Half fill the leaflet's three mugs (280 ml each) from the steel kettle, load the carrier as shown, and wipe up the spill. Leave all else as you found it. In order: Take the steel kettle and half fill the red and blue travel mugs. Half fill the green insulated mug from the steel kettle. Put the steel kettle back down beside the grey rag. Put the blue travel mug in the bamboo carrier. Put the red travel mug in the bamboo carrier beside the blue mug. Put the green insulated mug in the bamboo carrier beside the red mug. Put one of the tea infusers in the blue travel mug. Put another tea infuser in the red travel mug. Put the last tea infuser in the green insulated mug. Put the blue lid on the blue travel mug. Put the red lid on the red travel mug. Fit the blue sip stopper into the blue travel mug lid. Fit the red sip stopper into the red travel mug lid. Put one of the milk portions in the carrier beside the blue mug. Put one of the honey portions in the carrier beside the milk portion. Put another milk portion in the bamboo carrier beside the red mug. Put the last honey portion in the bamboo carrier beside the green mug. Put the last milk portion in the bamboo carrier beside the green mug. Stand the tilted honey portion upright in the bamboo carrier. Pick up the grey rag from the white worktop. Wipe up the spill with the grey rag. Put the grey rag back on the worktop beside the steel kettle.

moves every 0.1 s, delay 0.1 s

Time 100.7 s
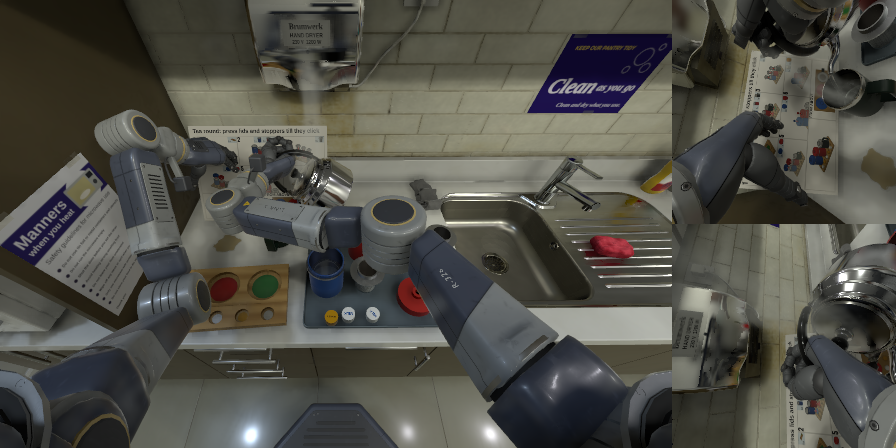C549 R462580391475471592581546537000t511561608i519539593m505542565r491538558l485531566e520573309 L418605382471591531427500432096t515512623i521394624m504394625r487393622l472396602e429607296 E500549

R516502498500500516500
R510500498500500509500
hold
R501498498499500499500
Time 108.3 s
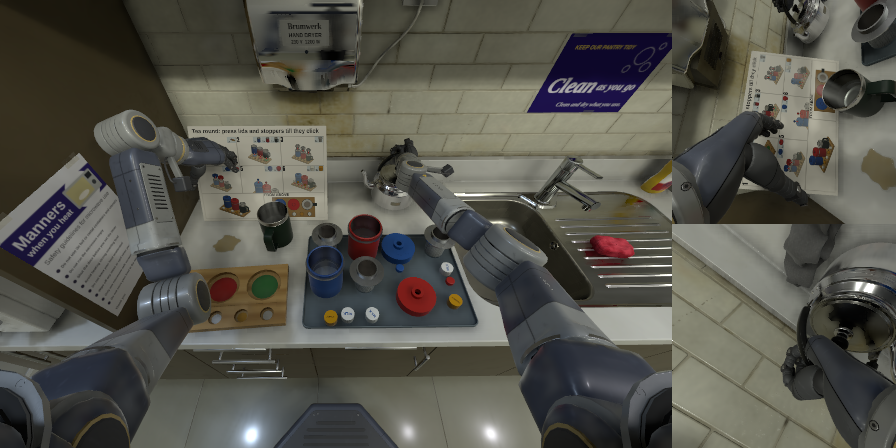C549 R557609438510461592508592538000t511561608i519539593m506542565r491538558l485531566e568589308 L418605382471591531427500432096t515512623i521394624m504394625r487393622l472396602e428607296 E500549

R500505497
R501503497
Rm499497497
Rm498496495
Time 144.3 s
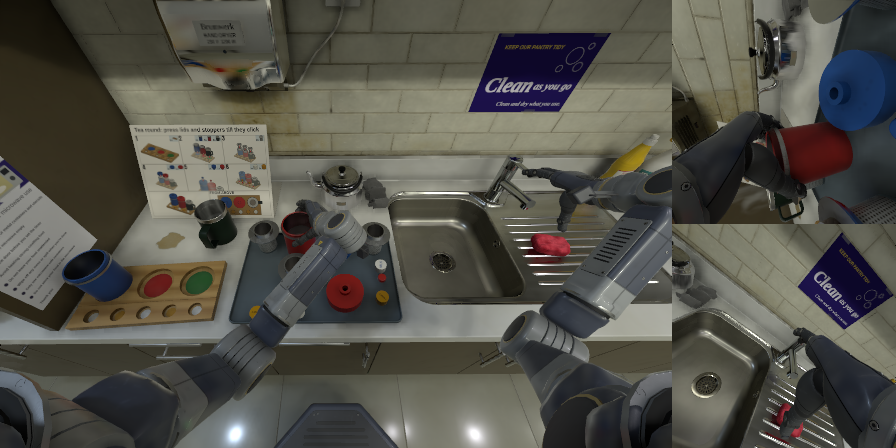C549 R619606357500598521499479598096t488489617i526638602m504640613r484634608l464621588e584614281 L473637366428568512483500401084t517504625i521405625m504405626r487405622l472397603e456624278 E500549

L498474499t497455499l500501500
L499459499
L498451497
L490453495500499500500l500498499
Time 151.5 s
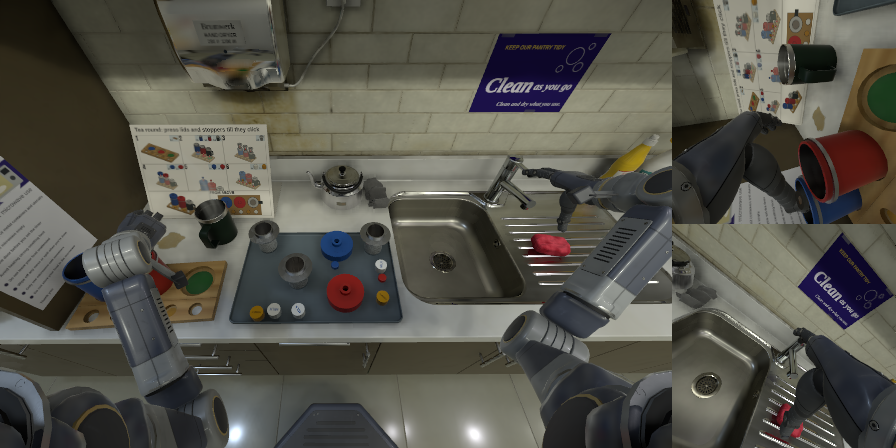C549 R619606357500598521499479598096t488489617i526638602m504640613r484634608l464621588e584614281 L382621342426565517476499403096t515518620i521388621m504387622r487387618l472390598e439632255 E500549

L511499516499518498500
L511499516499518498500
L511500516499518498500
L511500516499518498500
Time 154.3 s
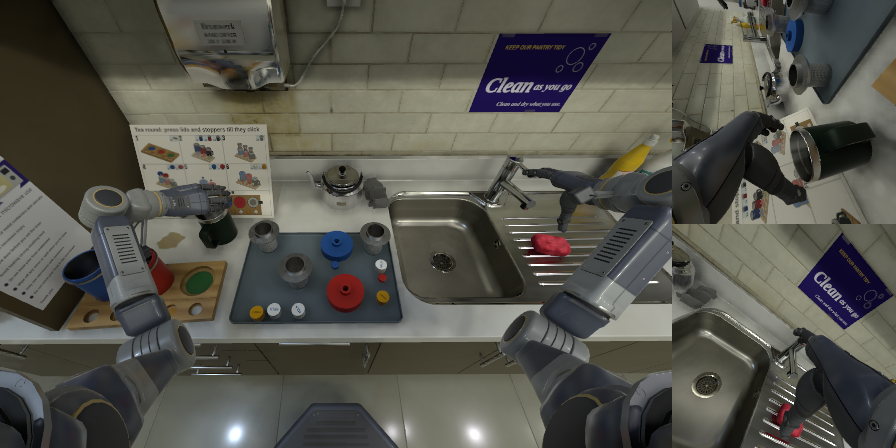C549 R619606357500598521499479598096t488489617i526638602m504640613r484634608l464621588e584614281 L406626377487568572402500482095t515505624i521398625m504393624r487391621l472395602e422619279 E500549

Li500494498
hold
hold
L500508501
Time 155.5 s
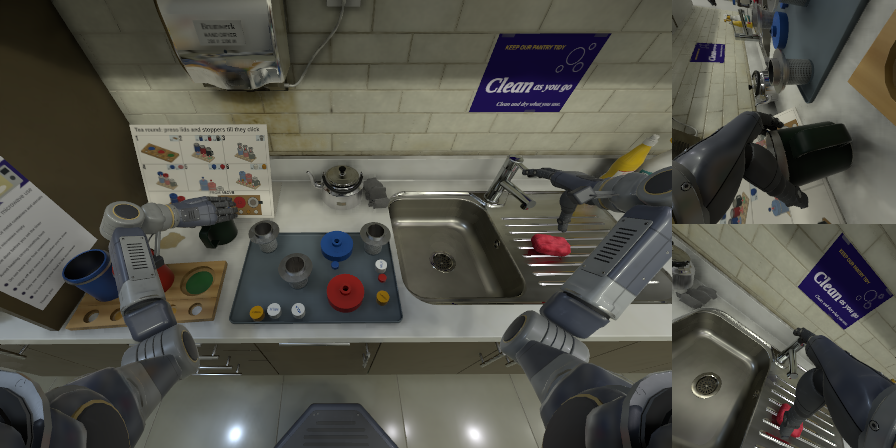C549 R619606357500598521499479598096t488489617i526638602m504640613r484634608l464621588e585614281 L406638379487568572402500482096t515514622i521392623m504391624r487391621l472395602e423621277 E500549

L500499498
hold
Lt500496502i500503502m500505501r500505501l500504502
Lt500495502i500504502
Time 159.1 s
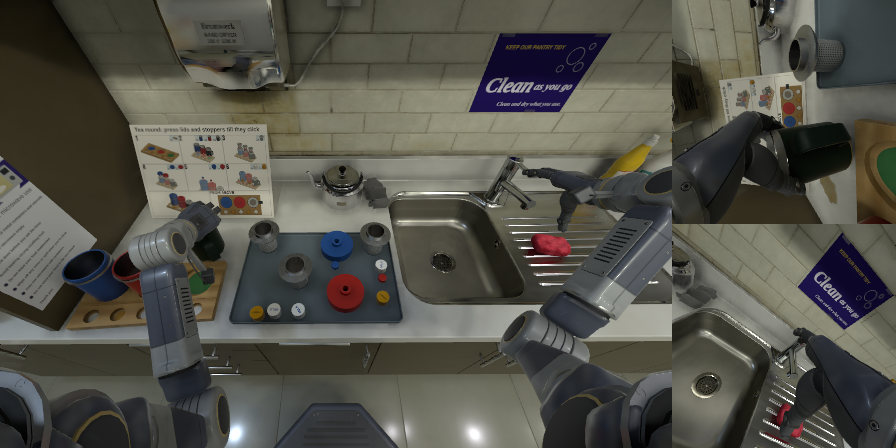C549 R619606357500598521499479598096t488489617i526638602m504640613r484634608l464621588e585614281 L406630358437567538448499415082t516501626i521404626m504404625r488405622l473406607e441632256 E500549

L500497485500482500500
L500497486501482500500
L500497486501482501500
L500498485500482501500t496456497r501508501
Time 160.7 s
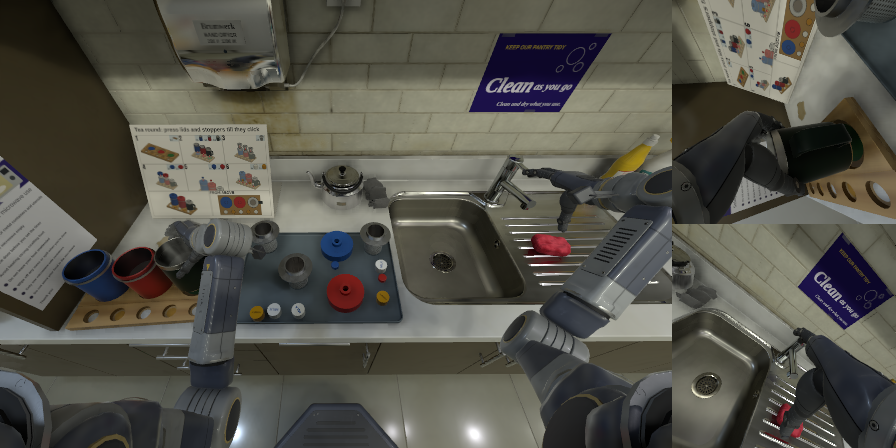C549 R619606357500598521499479598096t488489617i526638602m504640613r484634608l464621588e585614281 L404629337429566475533500406082t515502626i522404626m504404625r488405622l473406607e445632258 E500549

hold
hold
hold
L500499499t498456497r501507500
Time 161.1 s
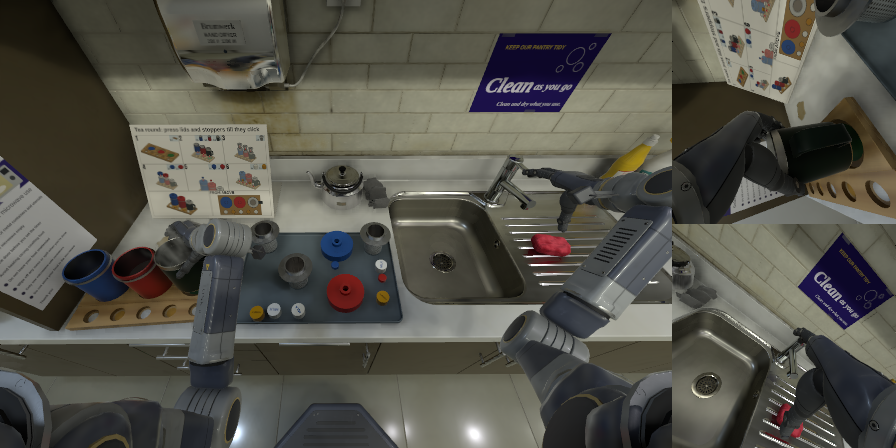C549 R619606357500598521499479598096t488489617i526638602m504640613r484634608l464621588e585614281 L404629337429566475533500406082t515502626i522404626m504404625r488405622l473406607e444632258 E500549

hold
hold
hold
L499503498501500499500
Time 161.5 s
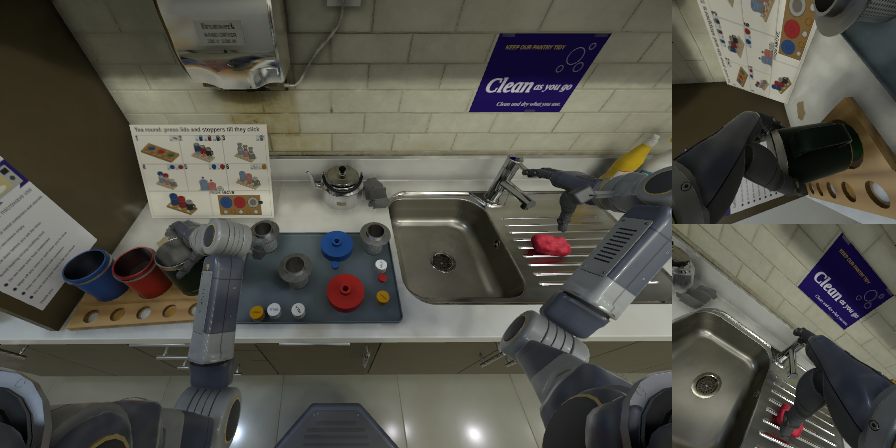C549 R619606357500598521499479598096t488489617i526638602m504640613r484634608l464621588e585614281 L404629337429566475533500406082t515502626i522404626m504404625r488405622l473406607e444632258 E500549

L498508497502500498500
L498510497
L499510498
L500510499
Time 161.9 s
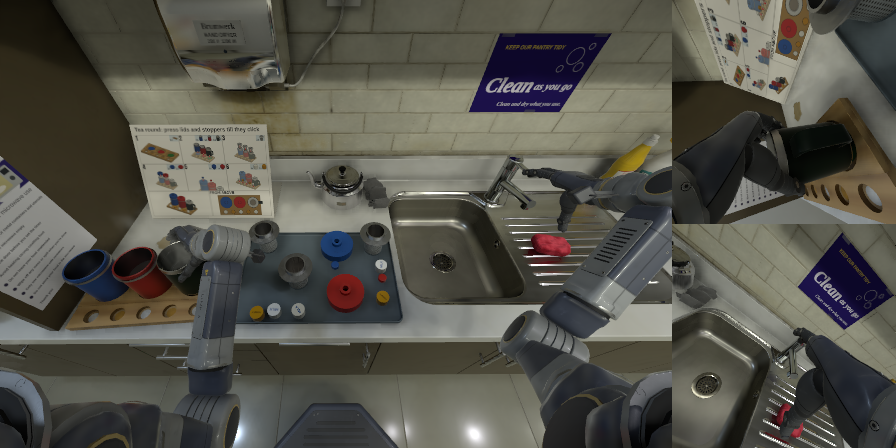C549 R619606357500598521499479598096t488489617i526638602m504640613r484634608l464621588e585614281 L404633336430567476533501406082t515502626i522404626m504404625r488405622l473406607e445633255 E500549

L501507499
L500503499t499457497i498527500r501508501
hold
hold
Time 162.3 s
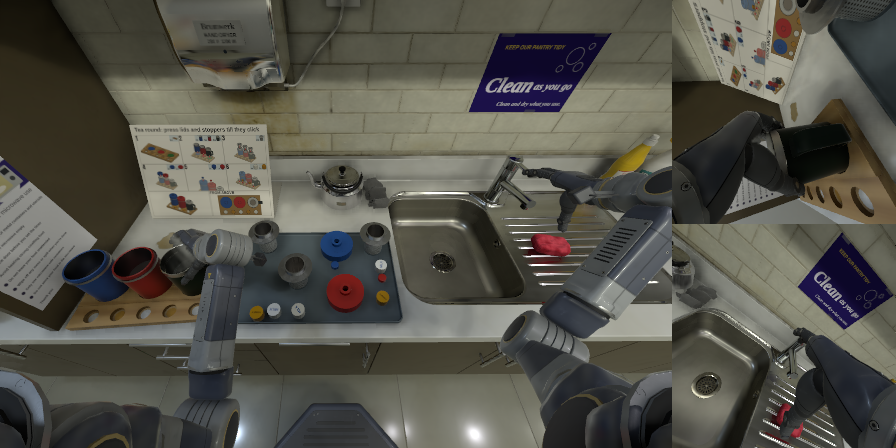C549 R619606357500598521499479598096t488489617i526638602m504640613r484634608l464621588e584614281 L404636336430567476533501406082t515502625i521404626m504404625r488405622l473406607e445633254 E500549

L499502498t499478501i499513501m500508500r500504500
Lt500499500i501500500m500500501r500500499
Lt500501500i500498500m500498500r500498500l500498500
Lt500502500i500497500m500497500r501497500
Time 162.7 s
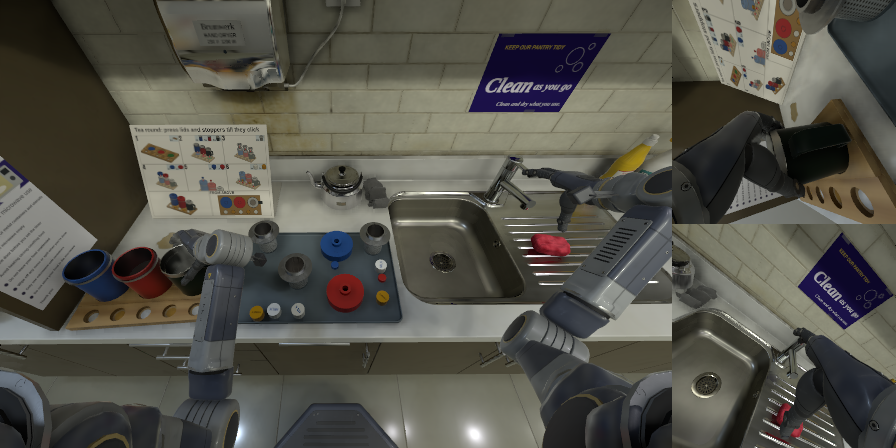C549 R619606357500598521499479598096t488489617i526638602m504640613r484634608l464621588e584614281 L404636336430567476533501406086t514504625i522402626m504402626r487403621l473406607e444633254 E500549

Lt500503500m500497500r501496500l500496499
L499500499t501507498i500493498m500490499r500491499l500492496
Lt501510496i500492498r500490499l500489494
Lt501510496r499492499l500493496
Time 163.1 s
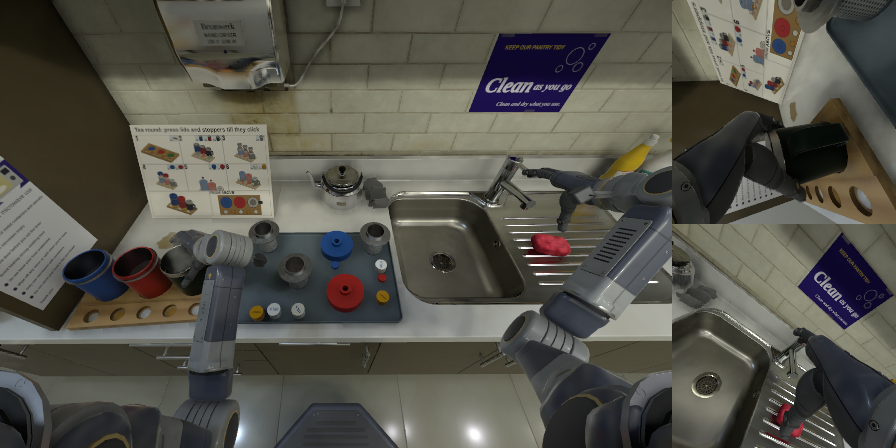C549 R619606357500598521499479598096t488489617i526638602m504640613r484634608l464621588e584614281 L404637336430567476533501406096t515509624i521398625m504396625r488397621l473400605e444633254 E500549

Lt500504498l499495497
Lt501501500
Lt500498501
hold
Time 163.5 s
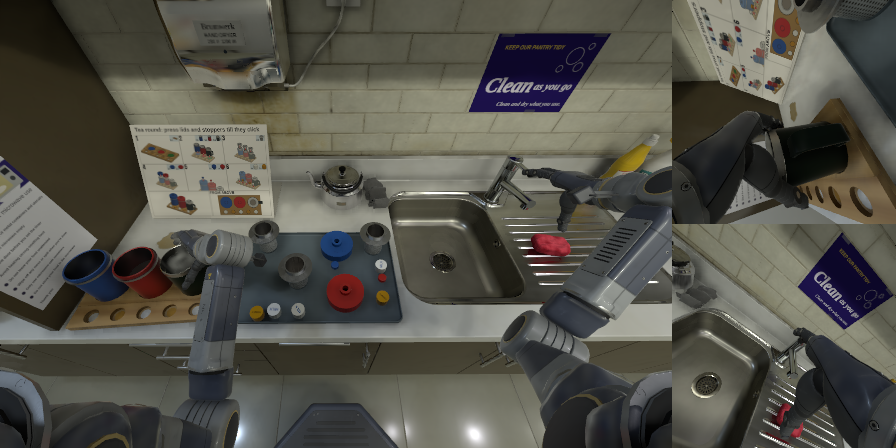C549 R619606357500598521499479598096t488489617i526638602m504640613r484634608l464621588e584614281 L404637336430567476533501406096t516515622i522393624m504392625r487391621l472393601e445633254 E500549

hold
Ll500501500
L500493499
L500480499500500499500
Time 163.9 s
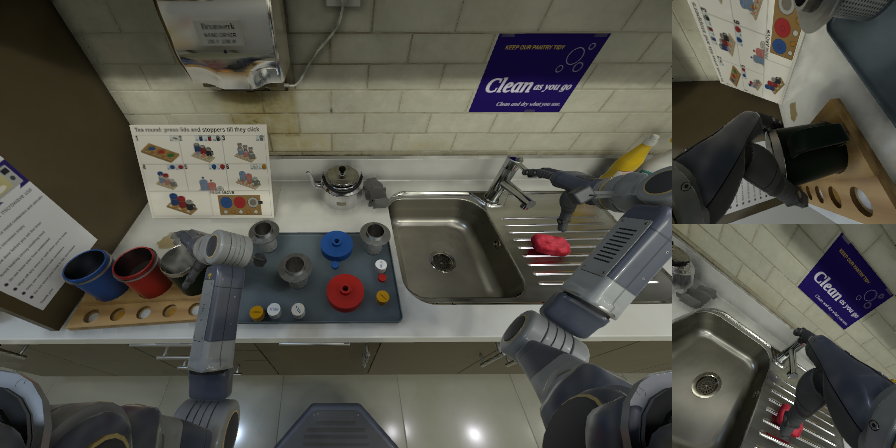C549 R619606357500598521499479598096t488489617i526638602m504640613r484634608l464621588e584614281 L404636336430567476533501406096t516514622i522393624m504392625r487391621l472394601e445633254 E500549

L504471502501502497500l500499500
L510468507501504493500
L516472512500506490500
L520480515501507487500
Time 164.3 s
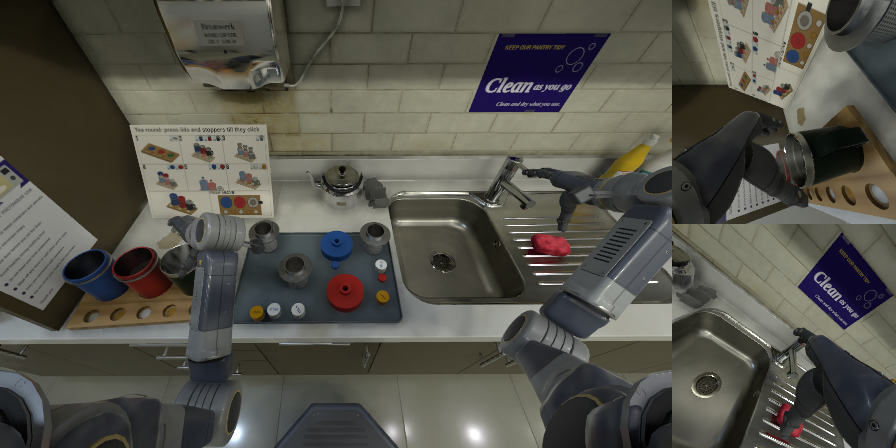C549 R619606357500598521499479598096t488489617i526638602m504640613r484634608l464621588e584614281 L408623340435574480528499404096t516514622i522393624m504392625r487391621l472393601e444631264 E500549

L523489517501508485500
L524494518501509485500
L524496517501509485500
L524497517501508485500
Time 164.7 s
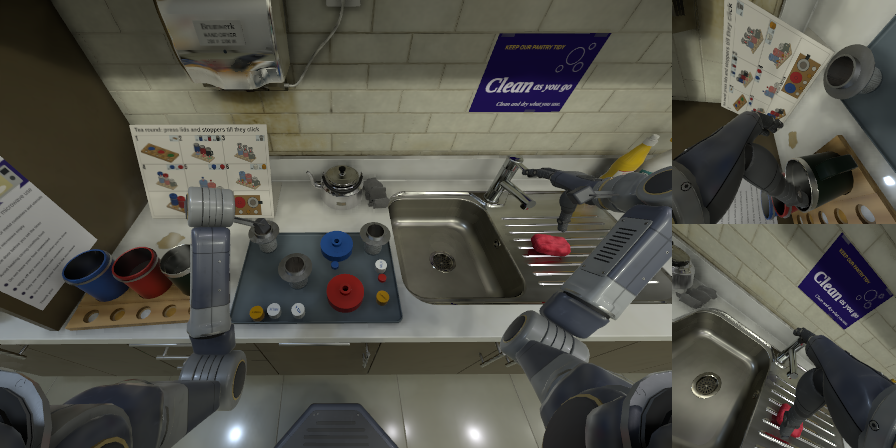C549 R619606357500598521499479598096t488489617i526638602m504640613r484634608l464621588e584614281 L418621347449585488516496401096t516514622i521393624m504392625r487391621l472393601e445628271 E500549

L523497518502508484500
L523497518502509484500
L523497517501509485500
L523497517501508485500
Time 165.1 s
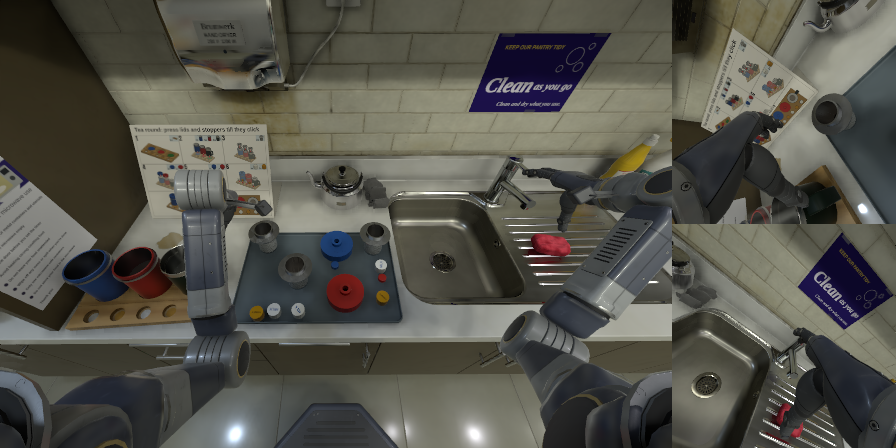C549 R619606357500598521499479598096t488489617i526638602m504640613r484634608l464621588e584614281 L430620356469595495502495400096t516514622i521393624m504392625r487391621l472393601e446624279 E500549

L523497518502508485500
L523498518502509484500
L521498516501508486500
L517498513501506489500
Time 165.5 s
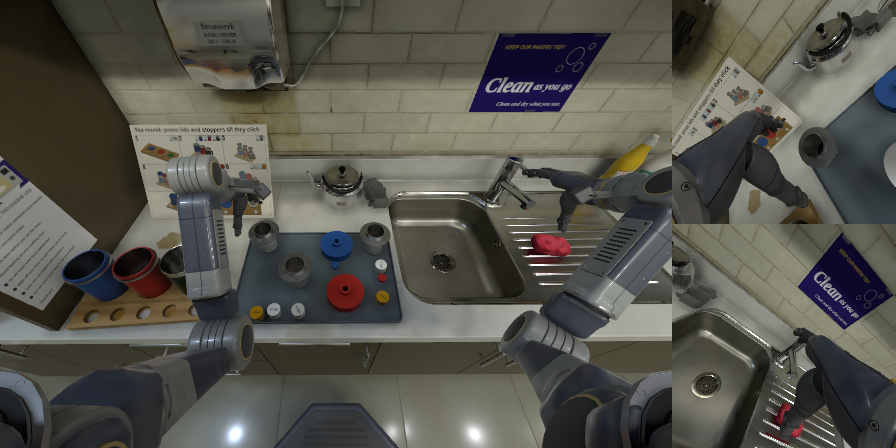C549 R619606357500598521499479598096t488489617i526638602m504640613r484634608l464621588e584614281 L441619364491600499488498401096t516514622i521393624m504392625r487391621l472393601e447621284 E500549

L511498508501504492500
L504499503
hold
hold
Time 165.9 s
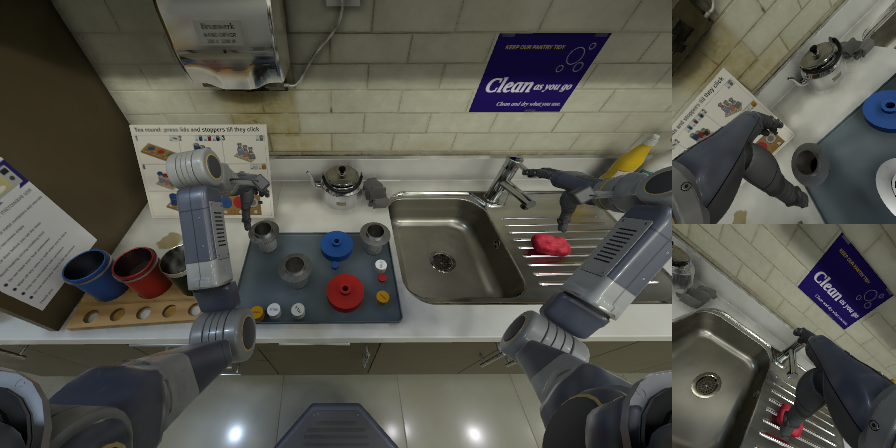C549 R619606357500598521499479598096t488489617i526638602m504640613r484634608l464621588e584614281 L445619368500600499483499401096t516514622i521393624m504392625r487391621l472393601e448619287 E500549

hold
hold
hold
Lr500502500
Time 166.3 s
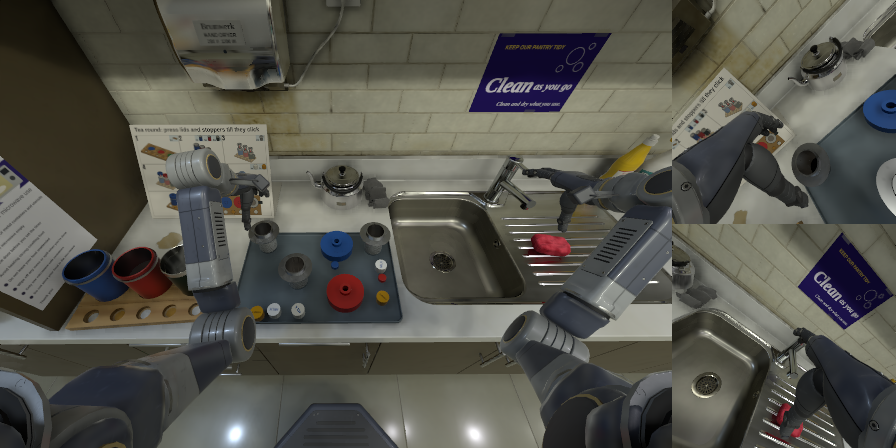C549 R619606357500598521499479598096t488489617i526638602m504640613r484634608l464621588e584614281 L445619368500600500483500401096t516514622i521393624m504392625r487391621l472393601e448619287 E500549

Li501500500m501501500r500520501l501508504
Lt500499501i502501501r501552489l502534506
Lm502502501r502565459l507563487
Lr502546449l507558458
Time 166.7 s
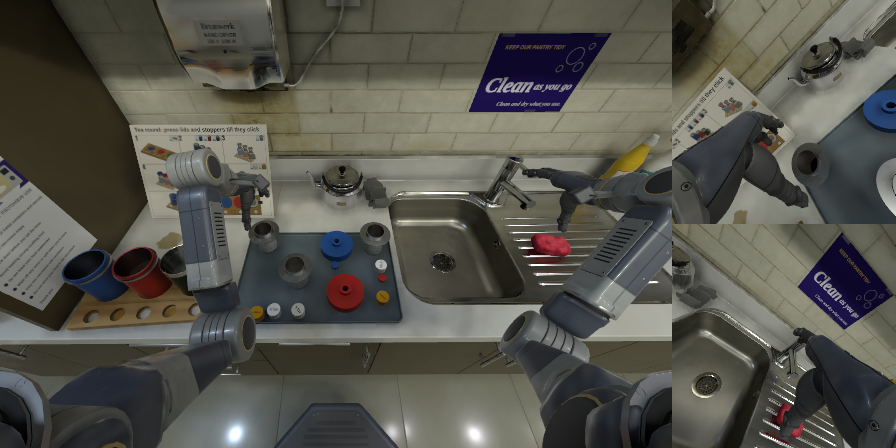C549 R619606357500598521499479598096t488489617i526638602m504640613r484634608l464621588e584614281 L445619368500600500484500401096t515514622i523393624m505392625r488428618l473415608e448619287 E500549

Lr502519460l506532454
Lt500499500r501502484l502506473
Ll500500493
L499501499t499491502i500504501m500504500r500499496l500500496
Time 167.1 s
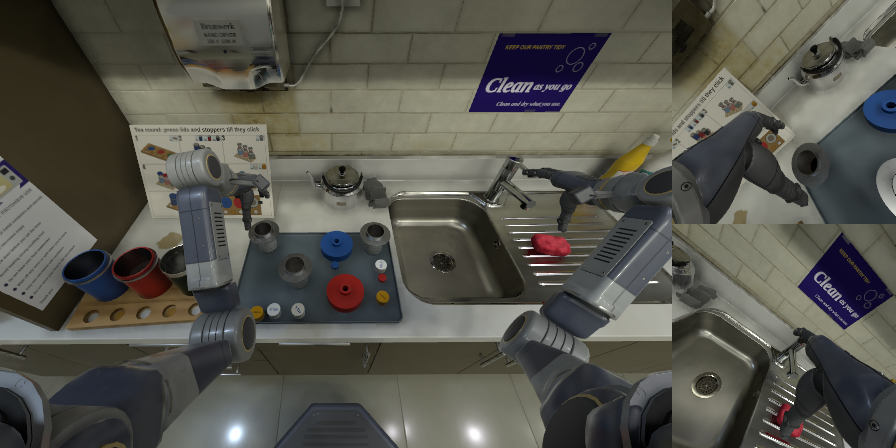C549 R619606357500598521499479598096t488489617i526638602m504640613r484634608l464621588e584614281 L445619368500600500484500401096t516512623i523396625m506394626r490460570l479461563e448619287 E500549

L499510499t499483502i500512501m500512500
L499521498
L499526498m500511500
L499523499t500498500i501505499m500505500
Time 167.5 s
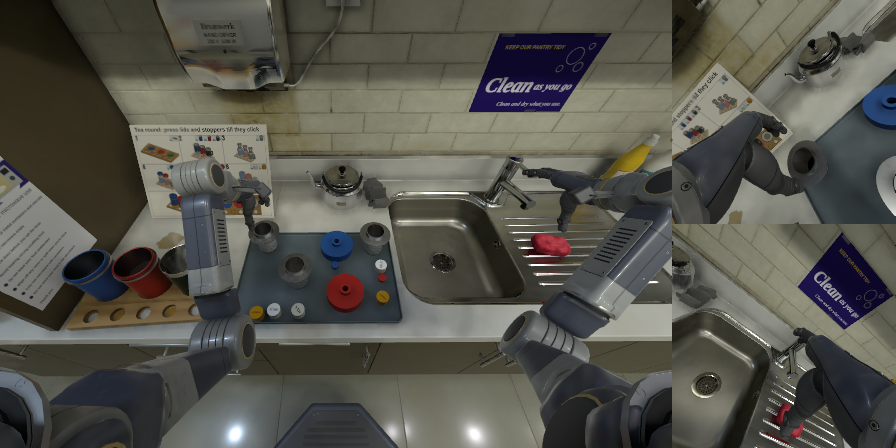C549 R619606357500598521499479598096t488489617i526638602m504640613r484634608l464621588e584614281 L445625367500600499483499401075t515497625i523408626m506405625r490460567l479461559e448621284 E500549

L499514499t500499500i501502500m500505500
Li500503500m500504500
Lt501490500i499502500m500505500r500500499
Lt500500499i500501500m500502500
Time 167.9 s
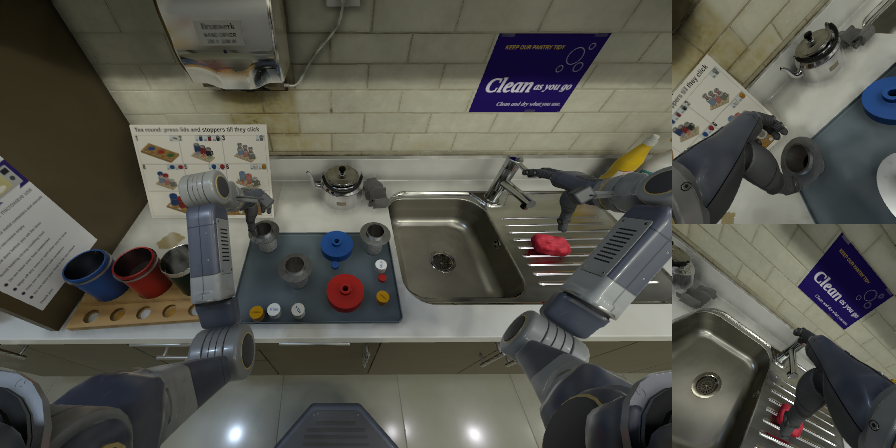C549 R619606357500598521499479598096t488489617i526638602m504640613r484634608l464621588e584614281 L445630367500600500483500401069t515495625i524411626m506411626r490460567l479461559e448623280 E500549

Lt501490500i500505500m500506499l500499499
Lt500505500i501500500m500499500l500499500
L500501499
L499509499l500500501
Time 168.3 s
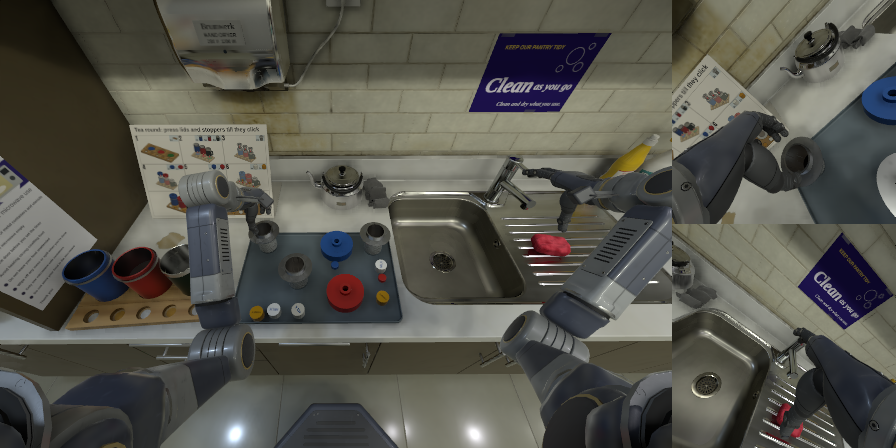C549 R619606357500598521499479598096t488489617i526638602m504640613r484634608l464621588e584614281 L445630368500600500484500401064t515492625i524413626m506413625r490460566l478461559e448623280 E500549

L499518500
L499520500
L499516499
L499509498
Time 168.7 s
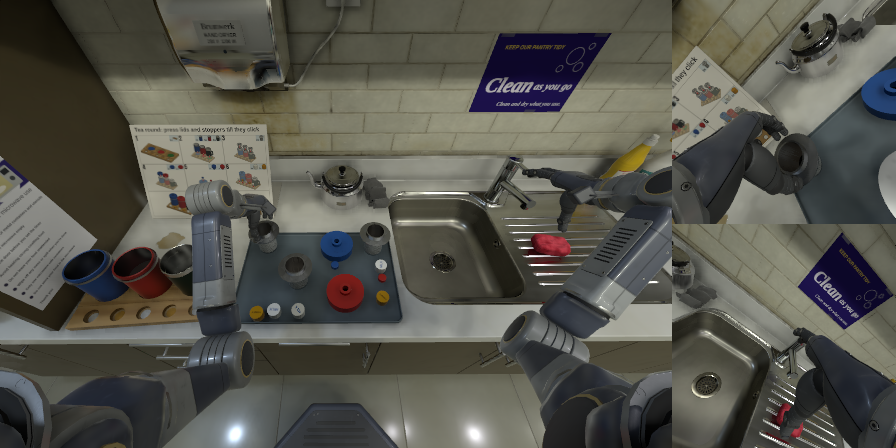C549 R619606357500598521499479598096t488489617i526638602m504640613r484634608l464621588e584614281 L445638368500600499483499401068t515495625i524412626m506412626r490460566l478461560e448625277 E500549

hold
L499500499
hold
Lt500498500i499503500m500504500
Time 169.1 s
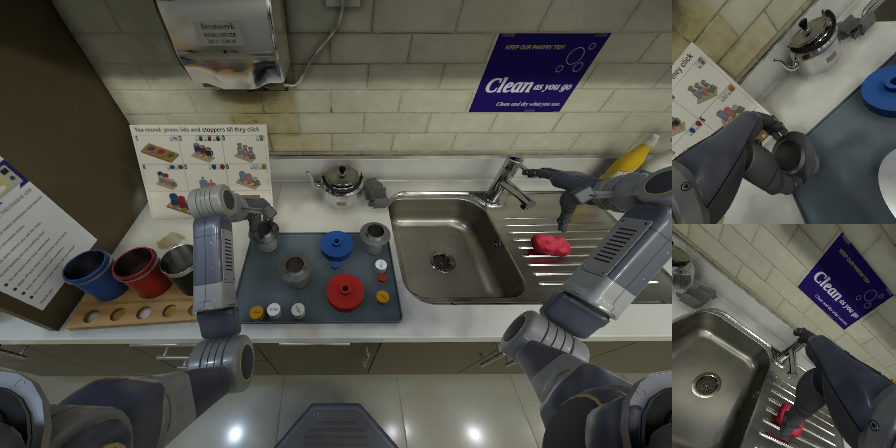C549 R619606357500598521499479598096t488489617i526638602m504640613r484634608l464621588e584614281 L445639368500600500484500401068t515495625i524412626m506412625r490460566l478461560e448626276 E500549

Lm500505500
Li500503500
Lt500497500i500504500m500505500
Lm500505500
